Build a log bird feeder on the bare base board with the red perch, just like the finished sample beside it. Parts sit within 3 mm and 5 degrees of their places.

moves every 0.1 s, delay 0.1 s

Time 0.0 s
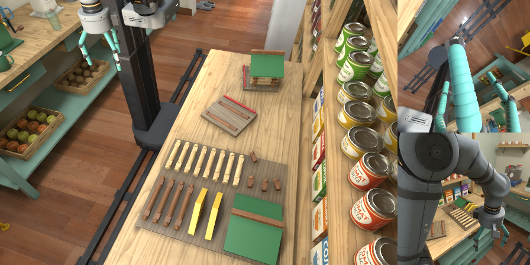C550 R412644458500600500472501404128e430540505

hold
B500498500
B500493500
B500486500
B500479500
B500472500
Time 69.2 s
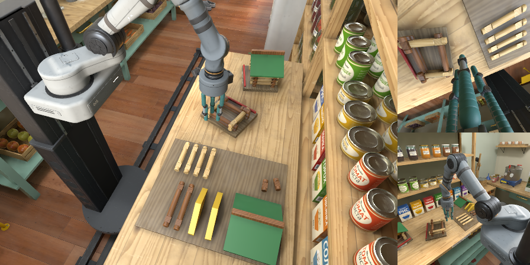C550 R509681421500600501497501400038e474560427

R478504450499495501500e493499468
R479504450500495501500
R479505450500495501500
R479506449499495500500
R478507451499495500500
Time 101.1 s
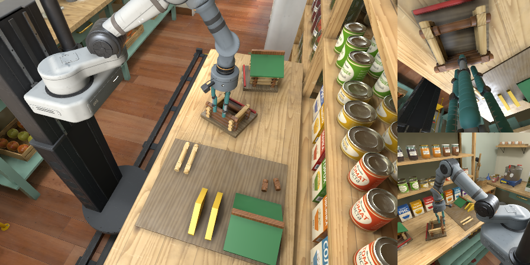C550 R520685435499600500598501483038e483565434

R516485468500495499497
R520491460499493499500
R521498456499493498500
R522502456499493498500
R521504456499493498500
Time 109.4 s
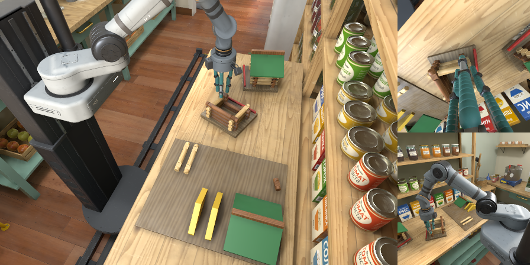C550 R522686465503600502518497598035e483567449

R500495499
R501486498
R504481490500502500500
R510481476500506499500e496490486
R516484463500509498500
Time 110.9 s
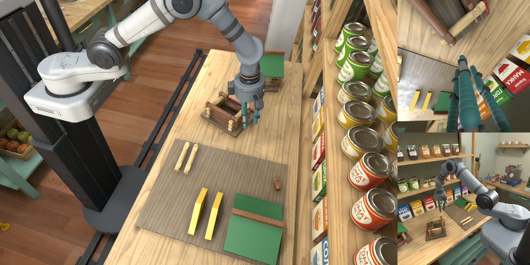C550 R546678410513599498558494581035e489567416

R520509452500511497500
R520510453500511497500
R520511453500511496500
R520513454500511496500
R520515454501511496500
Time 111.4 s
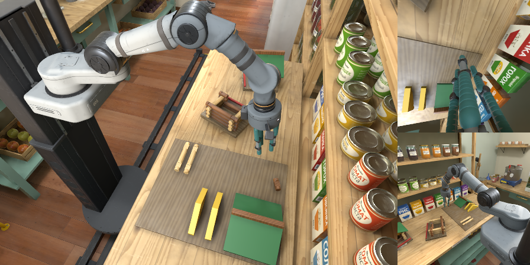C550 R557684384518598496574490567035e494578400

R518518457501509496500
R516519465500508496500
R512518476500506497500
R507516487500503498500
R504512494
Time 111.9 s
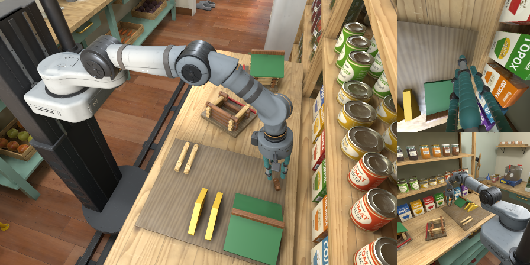C550 R565694365522597494583485554035e497596386

hold
hold
hold
R500500500
R501503499
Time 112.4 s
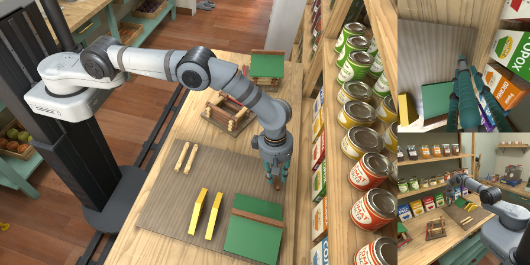C550 R566696364522597494583484554035e498600385

R502507499
R503509499
R503510500
R503509500
R502507500
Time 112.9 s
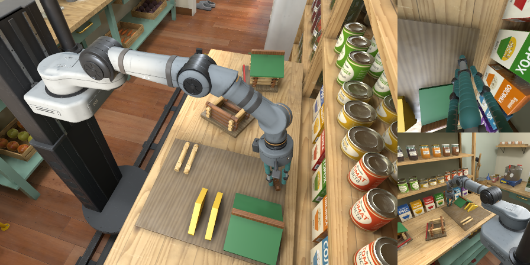C550 R567700364522597494583485554035e498605384

R501503499
hold
hold
R500500500500500500481
hold
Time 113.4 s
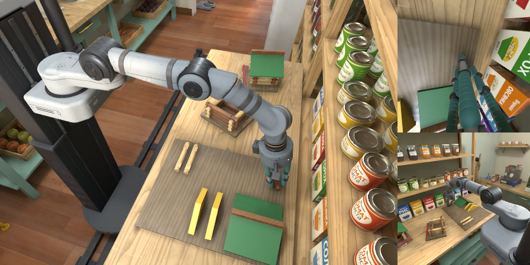C550 R567701364522597494583484554035e498608384

hold
hold
hold
hold
R500499501500501500492
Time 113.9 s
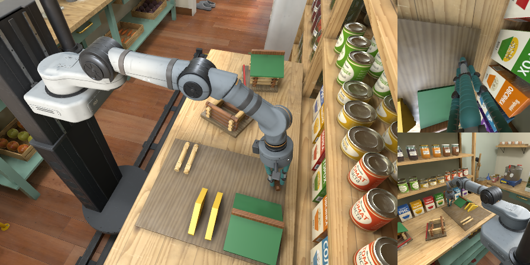C550 R567701364522597494583485554023e498608384

R499494504501503500500
R499489508502506500500
R497487513503510501500
R495487517503513502500
R495488520504516502500e501488517
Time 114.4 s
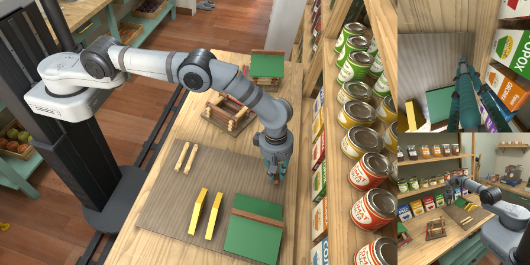C550 R566697368521598494589483543023e498602386

R495489522504518502500
R495489523504518502500
R495490522504518502500
R494491521504518502500
R495492522504518502500
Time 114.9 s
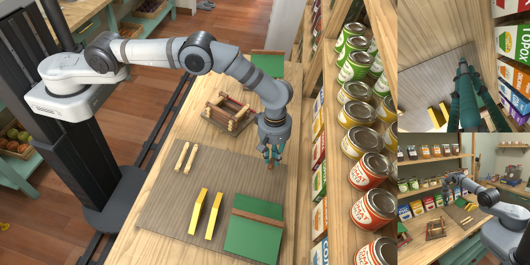C550 R564691380516599495598484510023e499595396

R495492522503518502500
R495492522503518502500
R495493522503518502500
R495493522503518502500
R495493522503518502500
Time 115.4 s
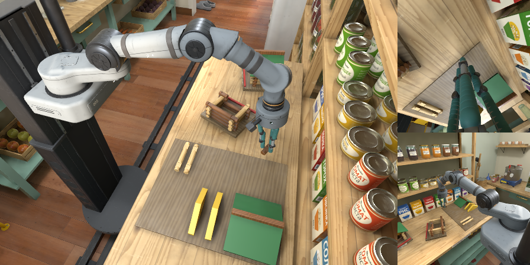C550 R561686392512599496596488474023e498591404

R495494522503518502500
R496494522503518502500
R496494522503518502500
R495494522502518502500
R495495522502518503500
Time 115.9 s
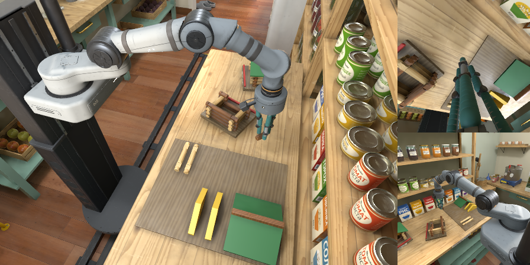C550 R558683404507600498581493442023e498589412

R495495522502518503500
R495496522502518503500
R495496522501518502500
R495496522501518502500
R495496522501518503500
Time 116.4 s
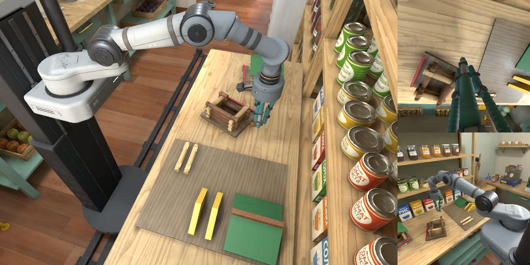C550 R555680416502600499556498417023e498588419

R496496522501518503500
R496497522501518502500
R495498522501518502500e499506515
R495499522500518503500e499508514
R495500522500518503500e501506512
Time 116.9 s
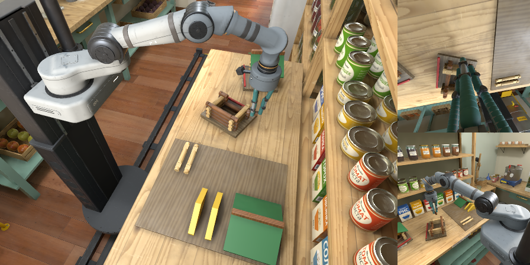C550 R553678429497600501524502403023e498590427

R496501522500518503500e500507512
R496502521500518503500
R496504520500516502500
R496507516500513502500
R498509512500509501500
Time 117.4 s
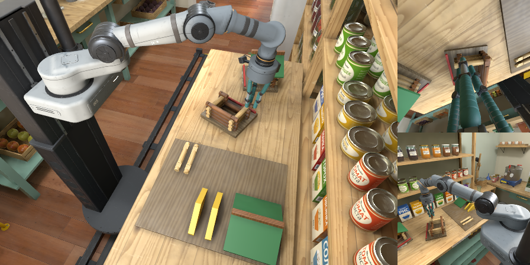C550 R550680440492600502492501400023e498594433

R499511507500506501500
R500507503
R500502500
hold
hold
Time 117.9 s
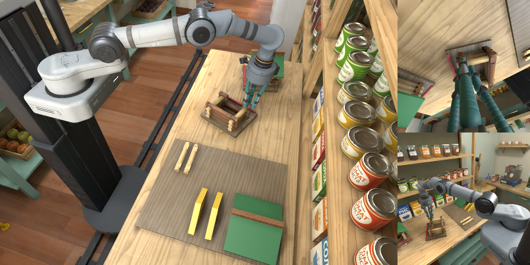C550 R550683443491600502484501401023e499598435

R500504500500501500500
R500507500
R500508500500501500500
R500508500
R500505500
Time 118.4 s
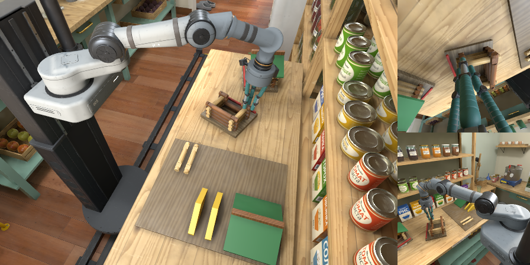C550 R549686443491600503482501402023e499599435

R500503500
hold
R500503500500500500500
R499502500
hold
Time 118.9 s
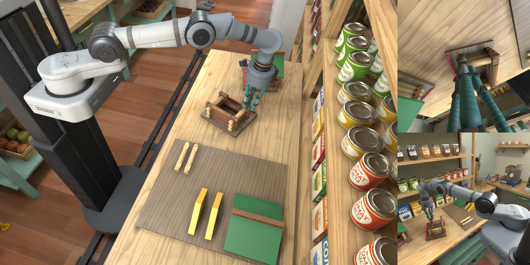C550 R550686443491600503482501402023e499600435

hold
R500502500500500500510
R500502500500500500509
hold
hold
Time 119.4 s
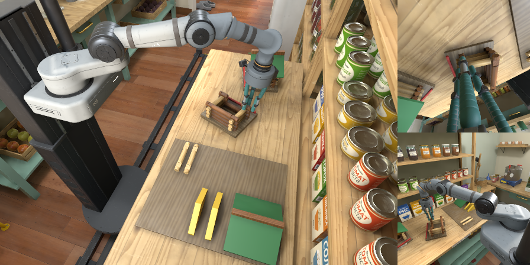C550 R549687443492600503482501402031e499599435

R500499501
R499492500
R497483497500499500500
R488478489500497500500
R478479480500496499506
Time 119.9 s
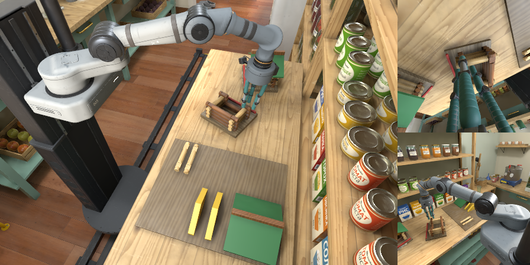C550 R548682442492600503484501401032e498596435

R469485473500494499500e474462496
R463492469500493499500e472467493
R462498467499493499500
R462501466499493500500
R462504466500492500500
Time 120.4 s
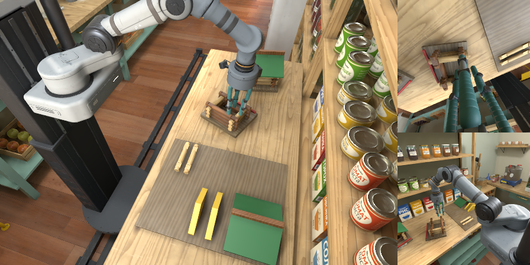C550 R530676425495600502495502400038e484575432

R463506466500492500500
R463508467499493500500
R463510468499493500500
R463512467499493500500
R464513468499493499500
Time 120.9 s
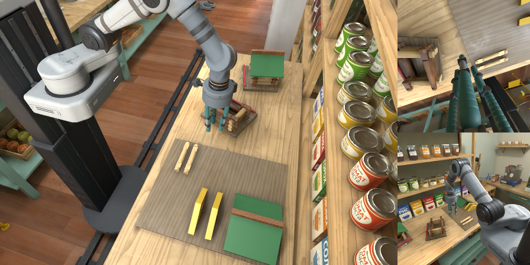C550 R510681407497600502510502401038e473567422

R465516468499493499500
R466518470500493500500e486505479
R471520474500494500500e489508480
R477521480499496500500
R487519487499498500500
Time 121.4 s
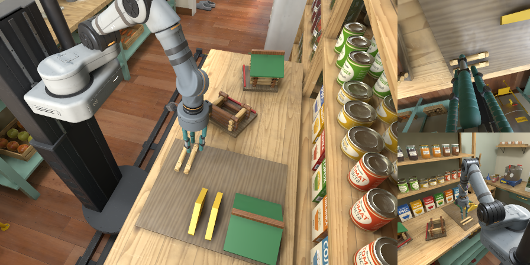C550 R492690391499600501522501403038e465568410

R494515494
R497508498
hold
R500500500
hold
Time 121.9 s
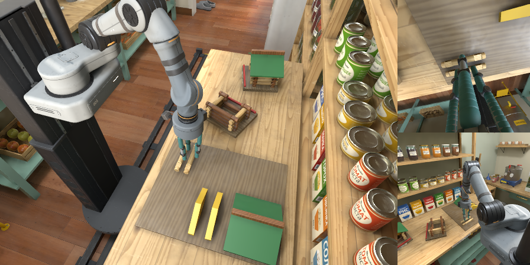C550 R489696388499600501523501403038e465571406

R501501500500499500500
R501505500
R501510500
R501512500
R500512500
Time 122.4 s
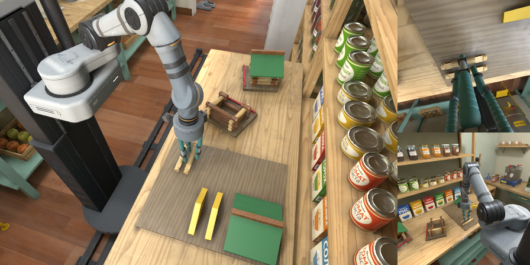C550 R490699388499600501524501403038e466573405

R500509500
R501507500500500500484
hold
hold
hold
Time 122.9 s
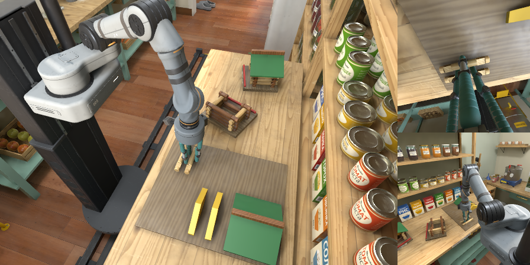C550 R490702388499600501524501403031e468576404

hold
hold
R500499501500500500491
R501491502
R503482503500501500500
R508473509500502500500
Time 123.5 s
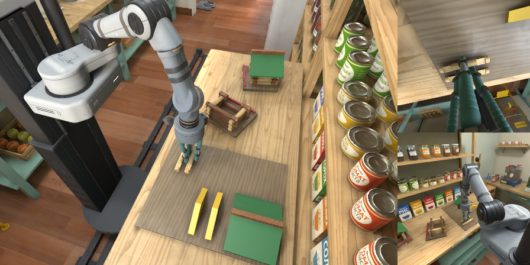C550 R490701388499600501524501403030e467575405

R515468515500504500500
R523468523500506500500
R529471528500507500500
R532476531500507500500
R534480532501508500500
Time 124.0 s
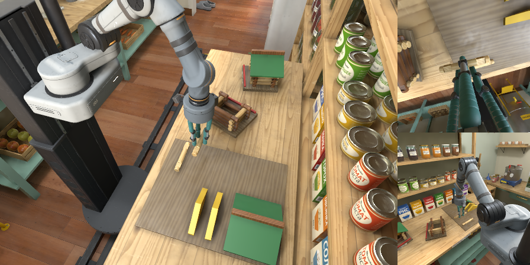C550 R500684398499600500516500401030e467565416

R535484533501508500500
R536487534501508499500
R536490535500509499500e514509521
R536492535500509499500e516514520
R537496536501509499500e518517518
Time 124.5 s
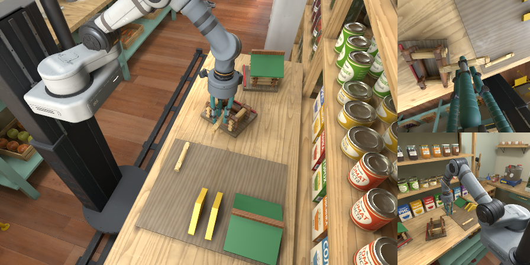C550 R519675417499600500499500400030e474566428

R536501534501508499500
R532508530501507499500
R526512524500506499500
R517514516500504499500
R508514507
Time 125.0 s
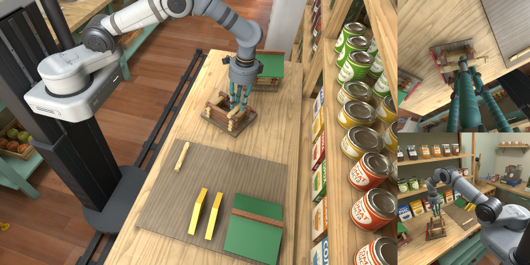C550 R537677435498600500484500401030e485577437

R503509501501501498500
hold
R500499500500500500500
hold
hold
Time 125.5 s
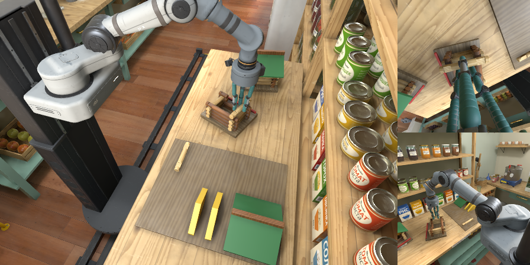C550 R539681437500600501482501402030e486581438

hold
hold
R499500499
hold
hold
hold
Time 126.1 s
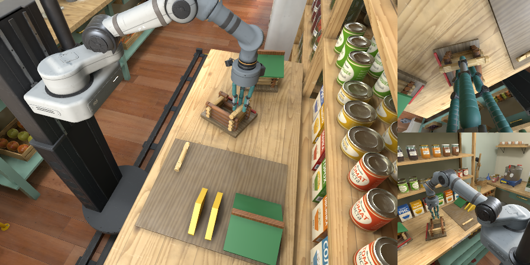C550 R539681437499600501482501402030e486580438

R500503501
R500507501
R501509501
R501508501
R500505500
hold
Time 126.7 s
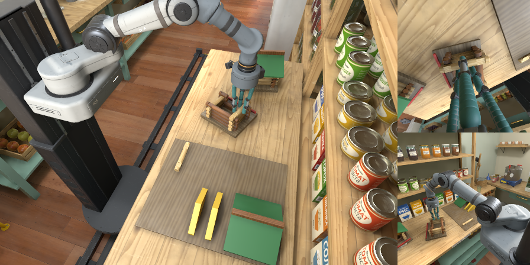C550 R539684437499600501482501402030e487583438

hold
hold
R500500500500500500510
R500500500500500500508
hold
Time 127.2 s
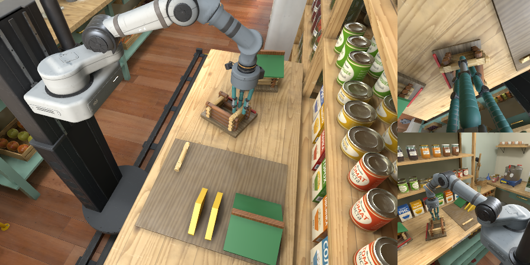C550 R539685437499600501482501402030e487583438

hold
R500499500
R499491499
R496482497500499500500
R486478489500497500500
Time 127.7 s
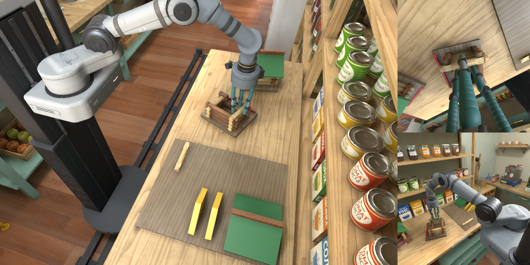C550 R539683437499600501482501402038e487582438

R474480480500495500506
R464487473500493500500
R459494469500492501500
R457501467500491501500e475484485
R457505467500491501500
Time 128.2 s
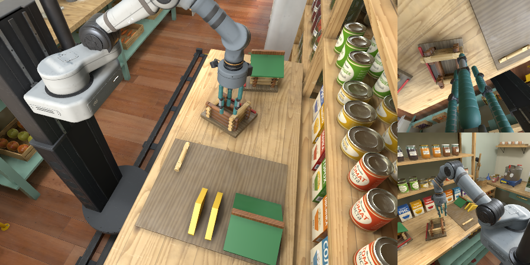C550 R524675425500600501493501400044e476568433

R457508468499491501500
R458510468499492501500
R459513468500492501500
R460515468500492501500
R460518469499492501500
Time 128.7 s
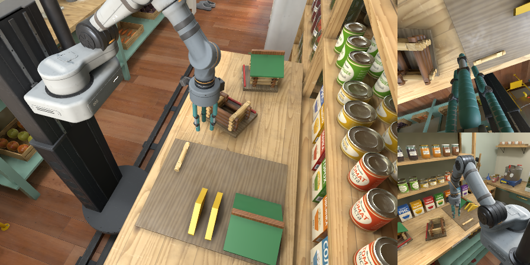C550 R501679407501600501510501400044e464562422

R462520471499492501500
R468522475499494501500
R474524480500495501500
R484521488500497501500
R492516494
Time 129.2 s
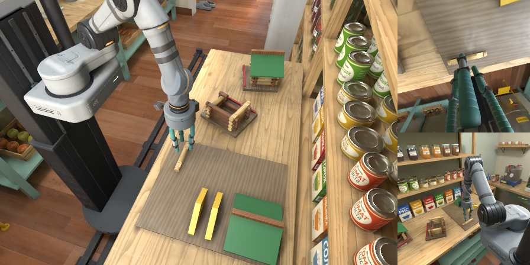C550 R482691392500600501523501403044e459565409

R497508498
hold
R500500500e497502503
hold
hold
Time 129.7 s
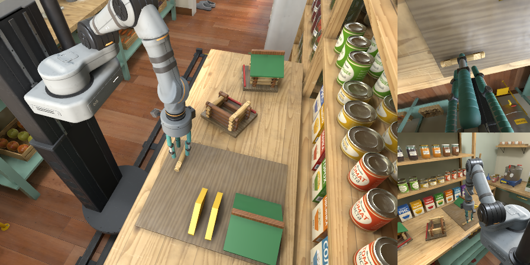C550 R480695391500600501523501403044e460568407

R502506500
R502512500500499500500
R501513500
R501512500
R501509500
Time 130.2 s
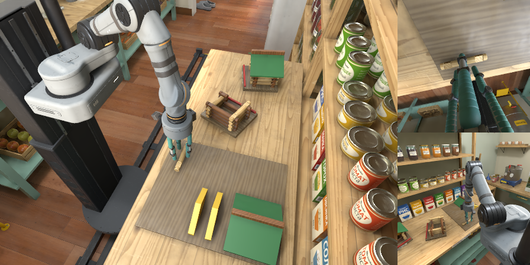C550 R480699391499600501524501403044e461572406

R500505500
R500502500
hold
hold
R500500500500500500478
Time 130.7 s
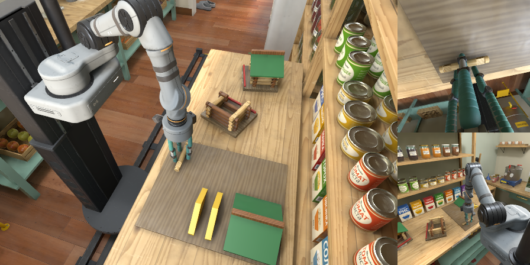C550 R480702391500600501524501403044e462574405

hold
hold
hold
hold
hold
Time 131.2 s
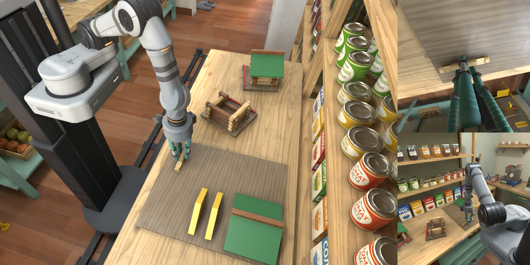C550 R480702391500600501524501403030e462574405

R500498501
R501490502
R502481505500501500500
R507473513500503500500
R512468522500504500500
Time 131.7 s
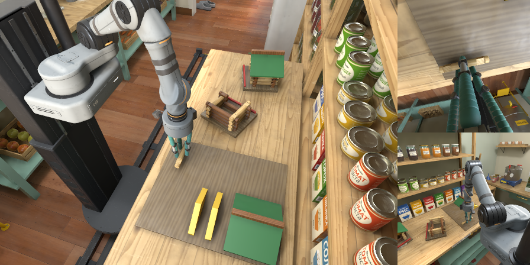C550 R481696392500600501523501403030e461570407

R517468531500505501500
R521471538500507501500
R524476542500508500500
R525480544501508500500
R525484545501508500500
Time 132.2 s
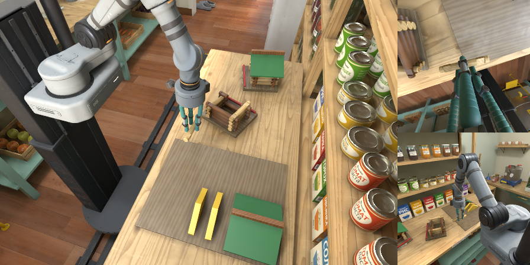C550 R492680412499600500511500401030e459560424

R526487545501508499500
R526490546501508499500
R526493547501509499500e505509528
R526497547500509499500
R525501546500508499500
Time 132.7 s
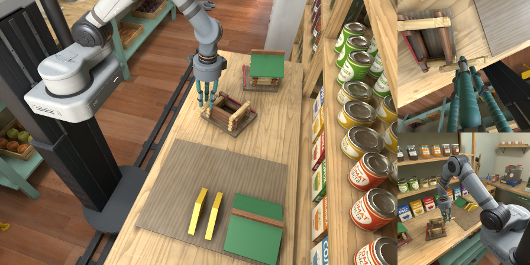C550 R506674438499600500494500400030e462560441

R523507540501507499500
R519512532501506500500
R513515520501504499500
R506514510501502499500
R502508503
